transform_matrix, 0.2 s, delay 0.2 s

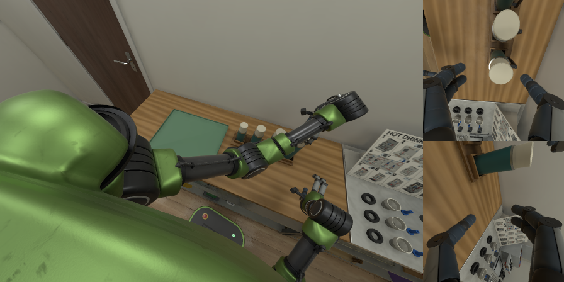R 462 -258 191, 89 -8 -46, 46 -5 89, 62, tips 0 -40 146, 12 39 147, -12 39 147. L 651 -150 280, -2 3 -100, 99 13 -1, 95, tips 0 57 145, 12 -56 146, -12 -55 146. Base. Head 31 58. Camera 94 33 820, 46 27 -84, 51 -86 0
right matrix: 0.094 0.456 0.885 0.462 0.996 -0.047 -0.082 -0.258 0.004 0.889 -0.458 0.191; gripper: 0.062; thumb: 0.000 -0.040 0.146; index: 0.012 0.039 0.147; middle: -0.012 0.039 0.147
left matrix: -0.126 0.992 -0.016 0.651 0.992 0.126 0.027 -0.150 0.029 -0.013 -1.000 0.280; gripper: 0.095; thumb: 0.000 0.057 0.145; index: 0.012 -0.056 0.146; middle: -0.012 -0.055 0.146
base: 0.000 0.000 0.000
head: 0.533 1.005

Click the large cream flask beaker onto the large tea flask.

right matrix: 0.094 0.455 0.885 0.462 0.996 -0.045 -0.083 -0.258 0.002 0.889 -0.457 0.192; gripper: 0.063; index: 0.012 0.040 0.147
left matrix: -0.125 0.992 -0.024 0.572 0.992 0.126 0.029 -0.099 0.032 -0.020 -0.999 0.287; gripper: 0.096; thumb: 0.000 0.058 0.145; index: 0.012 -0.057 0.146; middle: -0.012 -0.057 0.146
head: 0.531 1.005
